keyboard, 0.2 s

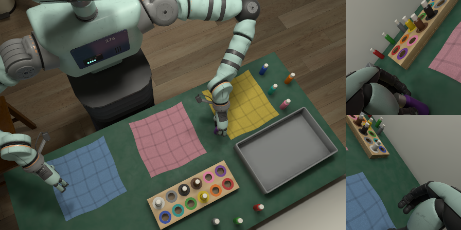R -366 980 148, 0 100 0, 67 0 -75, 36, tips 13 15 104, 18 64 105, 3 64 105. L 197 1094 370, 0 100 0, -29 0 96, 18, tips 13 -24 104, 18 -54 105, 4 -55 105. Base. Camera 1152, 1 93 36, 100 -1 0

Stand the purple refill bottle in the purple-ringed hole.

L> r23 s1 x15
